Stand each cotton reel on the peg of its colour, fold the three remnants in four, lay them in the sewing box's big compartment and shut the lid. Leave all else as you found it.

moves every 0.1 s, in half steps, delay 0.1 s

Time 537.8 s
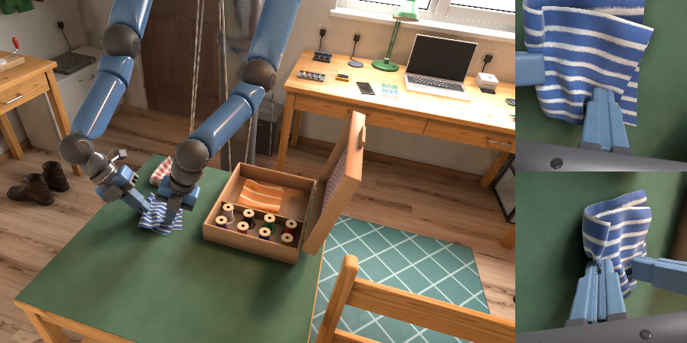C538 R436673412561579497579439508003e417585477 L452675405468595500595531492000e510599470

L506506503500492502500
L506506503500494502500
L506504501500494500500
L506504501502492500500
L506506503502492500500
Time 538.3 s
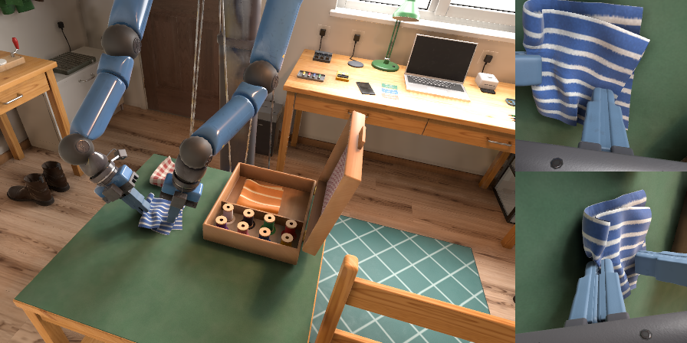C538 R437673412561579497579439508003e417585477 L454675407468595497595532499000e512602474

L506506503500494500500
L504506501500496500500
L504504499500496500500
hold
hold
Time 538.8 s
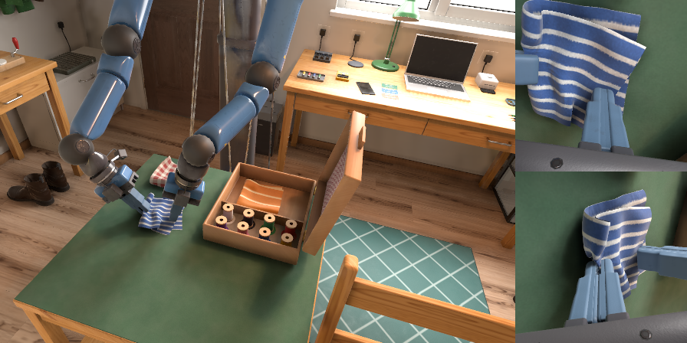C538 R436673412561579497579439508003e417585477 L455675408468595495595532505000e514603476

hold
L504488497
L510468497
L518450498
L524436499
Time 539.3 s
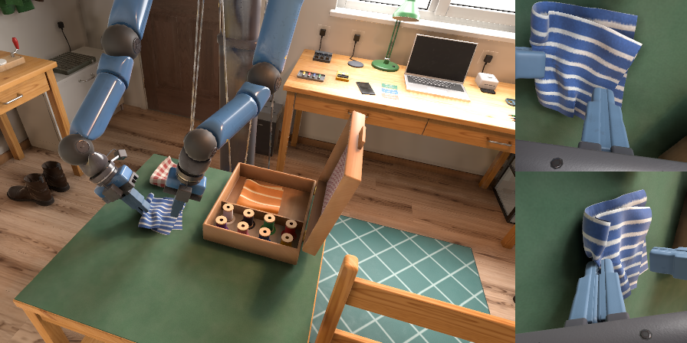C538 R436673412561579497579439508003e416585477 L456670408468595495595532505000e515604477

L536438499496502498500
L545444494491506495500
L551446492487506494500
L553446493487506494500
L555448493489506495500
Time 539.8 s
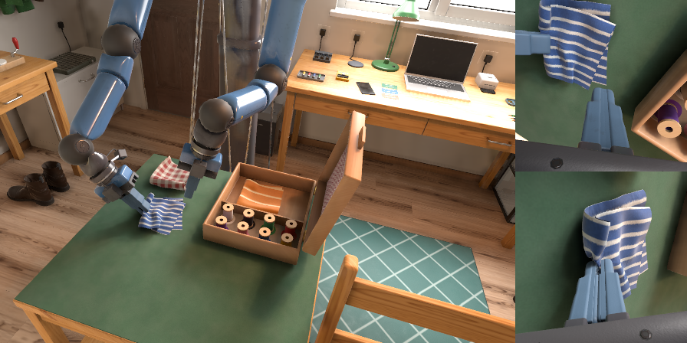C538 R436673412561579497579439508003e416585477 L468652408471595488596529499000e520607483

L555448493489506495500
L553446493487508494500
L553446493487508494500
L553446493489506495500
L553446493489506495500
